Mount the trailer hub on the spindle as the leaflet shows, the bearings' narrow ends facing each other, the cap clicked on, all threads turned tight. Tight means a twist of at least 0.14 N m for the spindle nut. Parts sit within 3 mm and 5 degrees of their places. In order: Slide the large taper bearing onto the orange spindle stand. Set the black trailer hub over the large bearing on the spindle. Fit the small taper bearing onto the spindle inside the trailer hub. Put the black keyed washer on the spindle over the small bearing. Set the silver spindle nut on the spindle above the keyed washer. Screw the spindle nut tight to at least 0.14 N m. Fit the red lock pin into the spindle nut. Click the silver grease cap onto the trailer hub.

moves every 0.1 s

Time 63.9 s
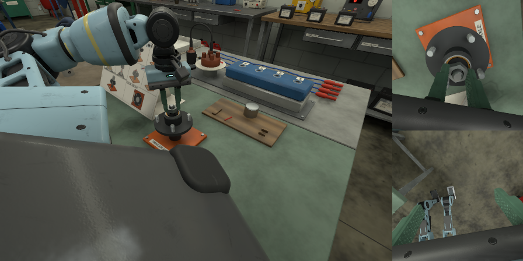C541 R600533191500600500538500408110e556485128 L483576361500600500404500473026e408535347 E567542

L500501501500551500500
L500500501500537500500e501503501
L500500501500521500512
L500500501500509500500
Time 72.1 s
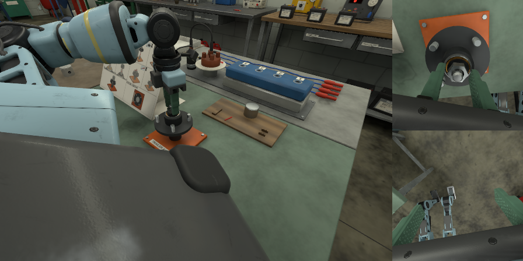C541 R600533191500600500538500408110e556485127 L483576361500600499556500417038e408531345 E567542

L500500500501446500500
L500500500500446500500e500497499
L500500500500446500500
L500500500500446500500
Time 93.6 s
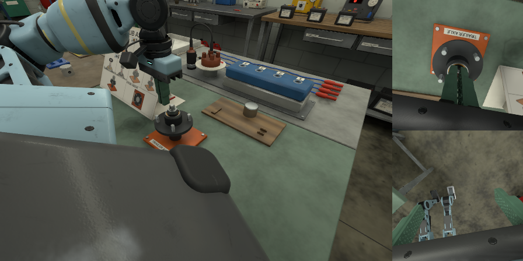C541 R600533191500600500538500408110e556485127 L479566355500600501429500570004e405530343 E567542

L483523489500497500500
L493522496500498500500
L497515499
L499507500
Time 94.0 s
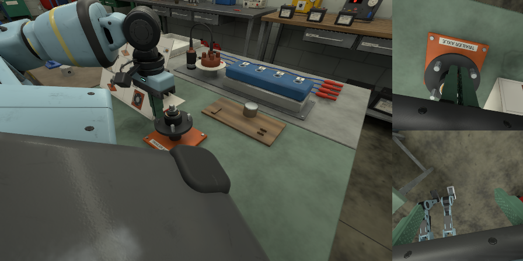C541 R600533191500600500538500408110e556485127 L474575351500600500426500568004e399529336 E567542

hold
hold
L501500501
L502500502
L503500503
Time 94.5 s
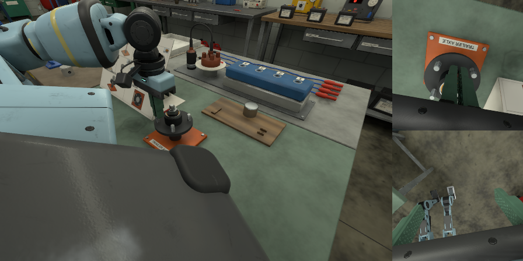C541 R600533191500600500538500408110e556485127 L475575352500600500426500568004e400529336 E567542

L503500503
L503500503
L502500503
hold
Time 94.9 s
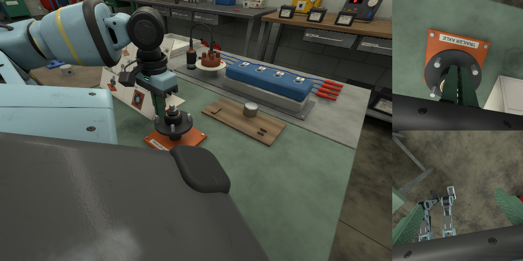C541 R600533191500600500538500408110e556485127 L476575353500600500426500568004e401529338 E567542

hold
L500500500
hold
L501500501
L503500503
L506500506
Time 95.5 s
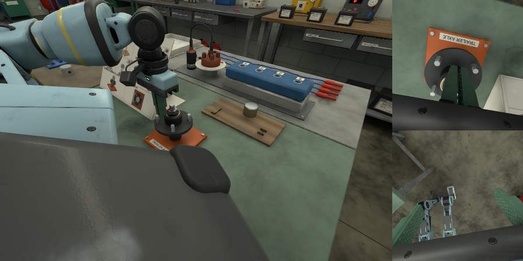C541 R600533191500600500538500408110e556485128 L477575354500600500426500567004e402529339 E567542

L507500508
L507500507
L505500506
L504500504
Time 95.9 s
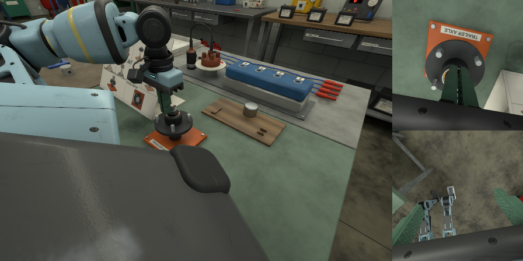C541 R600533191500600500538500408110e556485127 L479575357500600500426500567004e404529342 E567542

L502500502
hold
hold
L500500500500500500514
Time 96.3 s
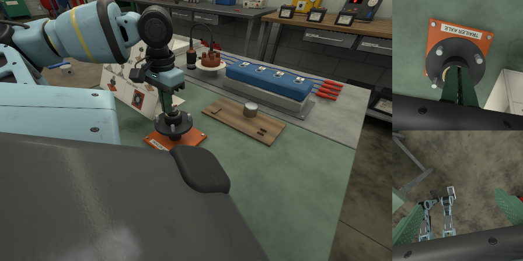C541 R600533191500600500538500408110e556485127 L480575358500600500426500568004e405529342 E567542

hold
hold
hold
L500498501
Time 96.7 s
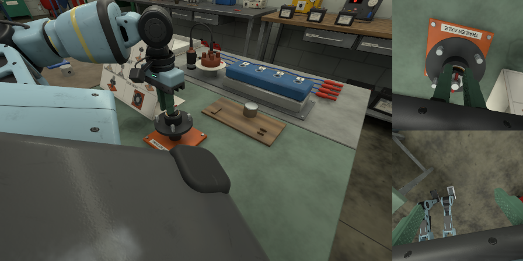C541 R600533191500600500538500408110e556485127 L480575358500600500426500568018e405529342 E567542

L503488502
L508479504500499500500
L522479509500498500500
L536484516500498500500e539513533
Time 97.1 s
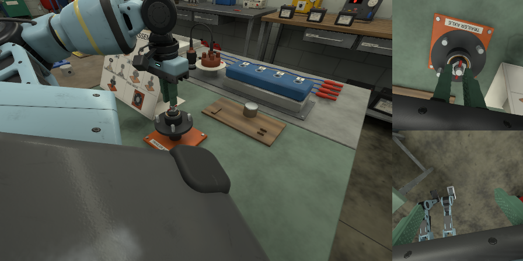C541 R600533191500600500538500408110e556485128 L485568360500600500425500566018e410530347 E567542

L544494520500498500500
L546503521500498500540
L546509520500498500540
L545512520500498500540
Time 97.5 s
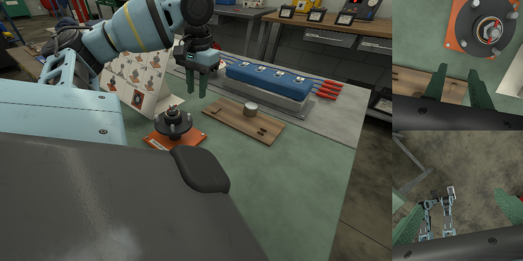C541 R600533191500600500539500408110e556485127 L504567368500600500423500564040e432538360 E567542

L545513520501498500534
L544514520501498500500
L544514520501498500500e546515508
L544514521501498500500
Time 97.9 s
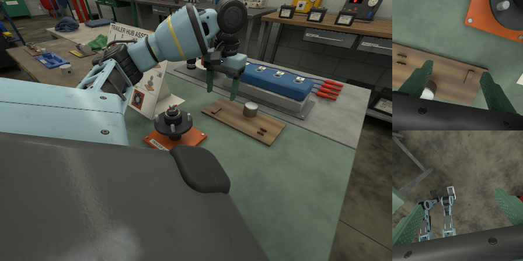C541 R600533191500600500539500408110e556485127 L524573377500600499421500562074e453546366 E567542

L545515521501498500500
L544516520501498500500
L544517520
L541517520501498499500
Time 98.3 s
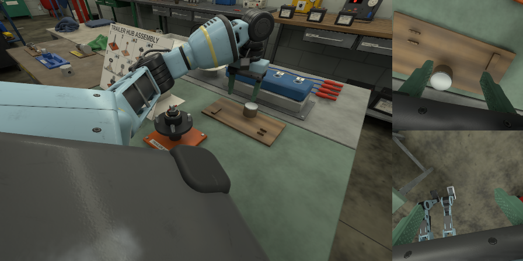C541 R600533191500600500538500408110e556485127 L543580385499600499420500559074e474551365 E567542

L534517517
L526515513
L516512508
L507509505501499500500
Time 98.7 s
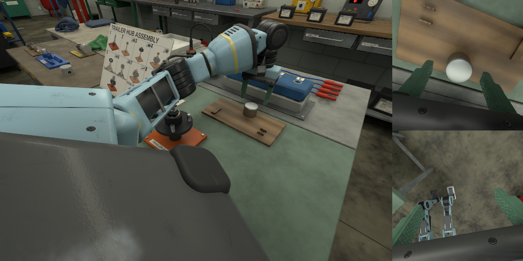C541 R600533191500600500538500408110e556485127 L555587390500600499419500558074e487553362 E567542

L502505503
hold
hold
hold
L500507507
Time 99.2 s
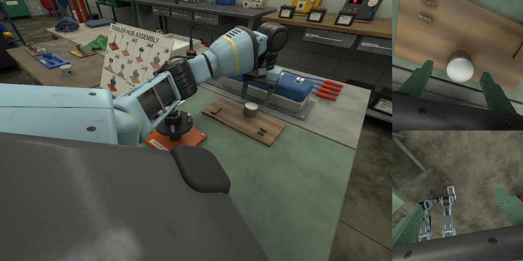C541 R600533191500600500538500408110e556485127 L556588391500600500418500557074e487553362 E567542

L500515513
L501522510
L500525504
L500521500
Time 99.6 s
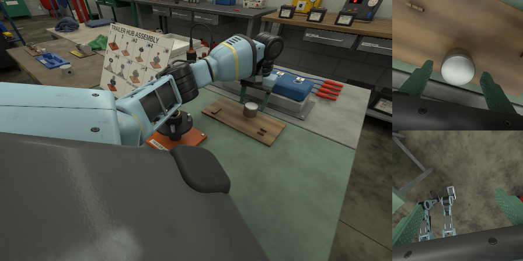C541 R600533191500600500538500408110e556485127 L556597395499600500418500557074e488556361 E567542

L500514500501500499500
L500509500e496500502
L500506500
L500502500
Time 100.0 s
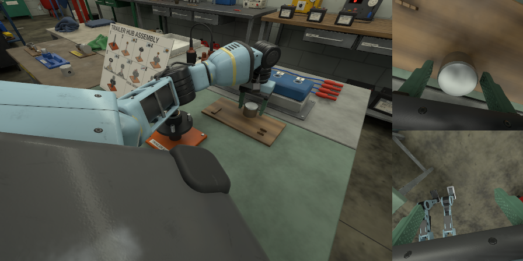C541 R600533191500600500538500408110e556485127 L556602395500600501418500557074e487557361 E567542

hold
L500500500500500500460
L500500500500500500460
L500500500500500500460
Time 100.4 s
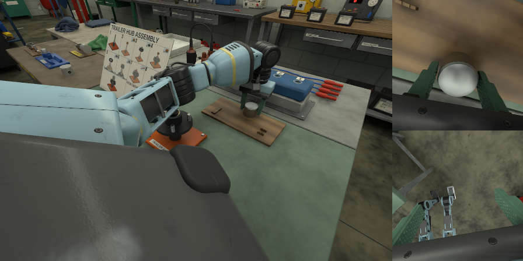C541 R600533191500600500538500408110e556485127 L556602395500600501418500557053e487557361 E567542

L500500500500500500460
L500500500500500500490
L500500500500500500490
L500500500500500500490
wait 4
L498488499
L494475497
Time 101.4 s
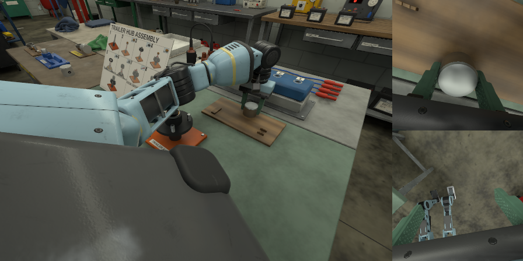C541 R600533191500600500538500408110e556485127 L556601394500600500418500557052e486556362 E567542

L484467492
L473465487
L465468484
L461473482
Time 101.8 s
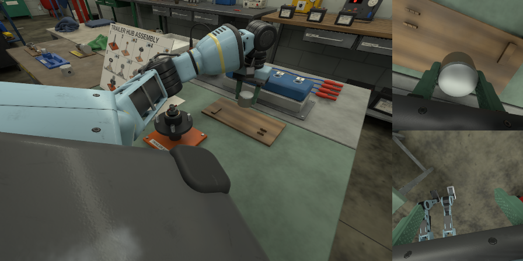C541 R600533191500600500538500408110e556485127 L545586390501600501418500557052e475553365 E567542

L459477481
L457480480
L456483479
L456484479
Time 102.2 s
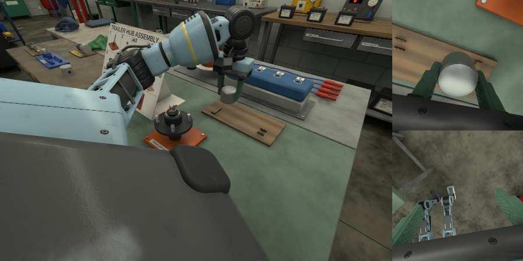C541 R600533191500600500538500408110e556485127 L527577381501600501418500557052e455548366 E567542

L456484479
L456484479
L456485479
L456485479
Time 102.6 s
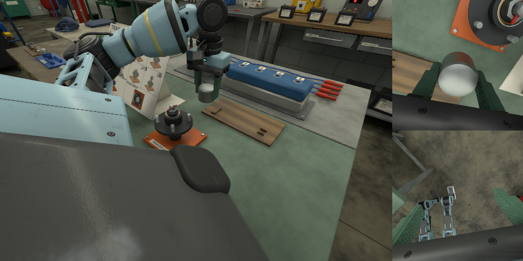C541 R600533191500600500538500408110e556485127 L507570372500600501418499557052e435539362 E567542

L456485479e454480478
L457486479e456484475
L462490482e463485475
L470493486e470482476
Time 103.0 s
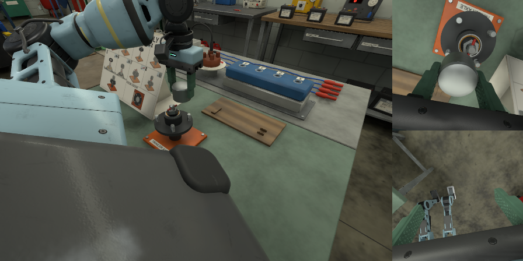C541 R600533191500600500538500408110e556485128 L489564364500600501418499557052e416531351 E567542

L481497491499500500500e480486482
L489500495
L495502498
hold
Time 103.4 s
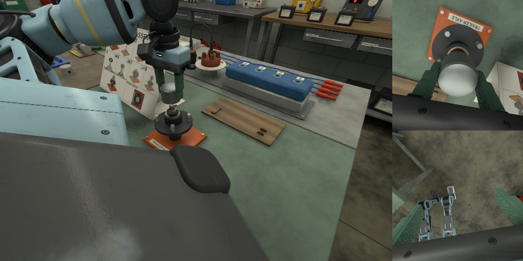C541 R600533191500600500538500408110e556485127 L483564361500600500418500557052e410527346 E567542

hold
hold
L500505500
L500511501
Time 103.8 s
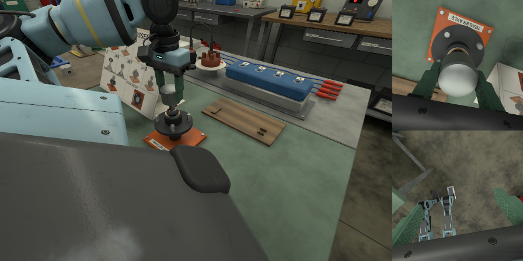C541 R600533191500600500538500408110e556485128 L483566361500600500418500557052e409527346 E567542

L500517501
L499519500
L500518500
L500515500
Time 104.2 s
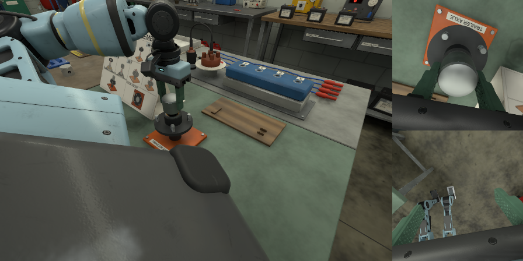C541 R600533191500600500538500408110e556485127 L483573362500600500418500557052e408526345 E567542

L500512500
L500508500
L500506500
L500506500
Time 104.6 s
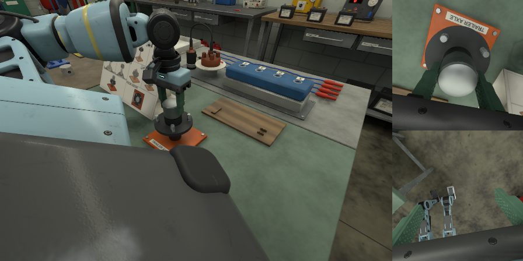C541 R600533191500600500538500408110e556485128 L483577362500600501418500557052e408526344 E567542

L500506500
L500509500
L500512500
L500513499
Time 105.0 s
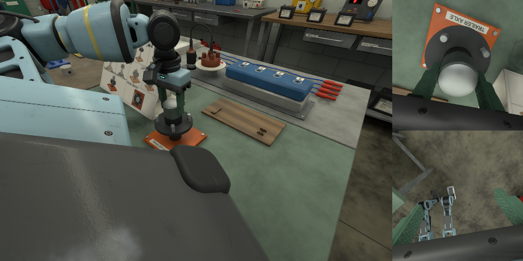C541 R600533191500600500538500408110e556485128 L483577362500600501418500557052e408526345 E567542

L499514499
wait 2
L500506499
L500499499
L499497499
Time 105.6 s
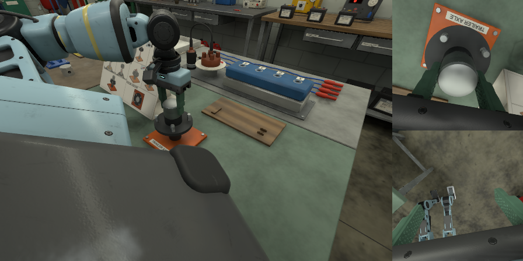C541 R600533191500600500538500408110e556485127 L483577361500600501418500557052e408526344 E567542

hold
hold
hold
L500497499499500500528
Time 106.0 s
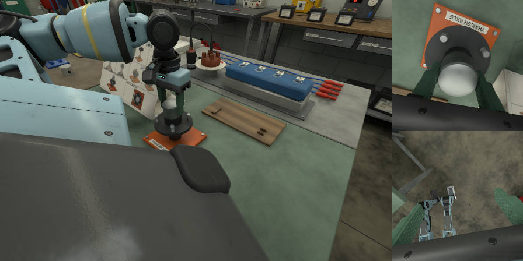C541 R600533191500600500538500408110e556485127 L483577361500600501418500557052e408526344 E567542

hold
hold
L500499500
L500499500
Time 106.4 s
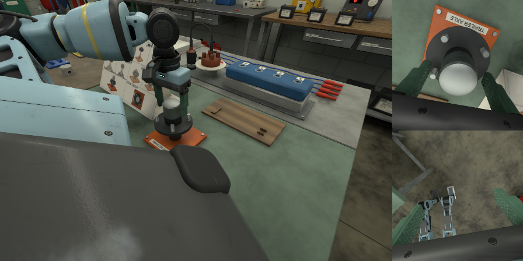C541 R600533191500600500538500408110e556485128 L483576361500600500418500557080e408526344 E567542

L500490500
L499479497e502503502
L497471489
L495468480e497493495
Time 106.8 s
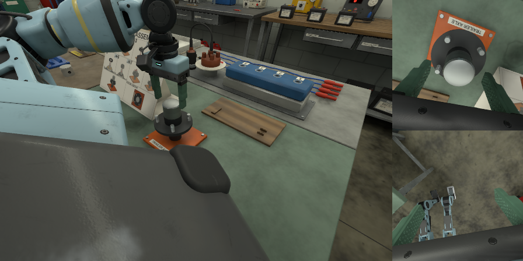C541 R600533191500600500538500408110e556485127 L482567358501600500418501557080e408527344 E567542

L492473469e492486488
L490482461e489488485
L489491458
L489498459
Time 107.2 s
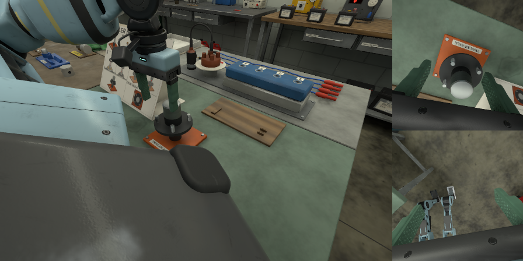C541 R600533191500600500538500408110e556485128 L478560342500600501418500557080e403522338 E567542

L491501466
L494501476
L497501488
hold
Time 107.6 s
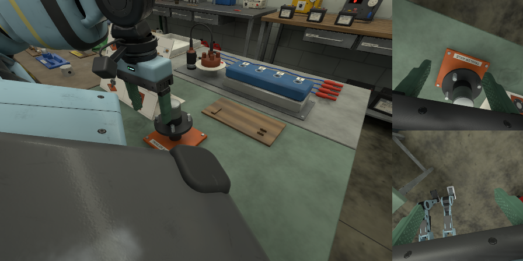C541 R600533191500600500538500408110e556485128 L475560333500600500418500557080e400522334 E567542

hold
L501500500
hold
hold
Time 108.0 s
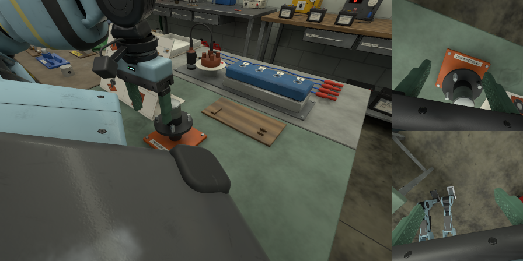C541 R600533191500600500538500408110e556485127 L475560333500600500418500557080e400522334 E567542

hold
hold
hold
hold
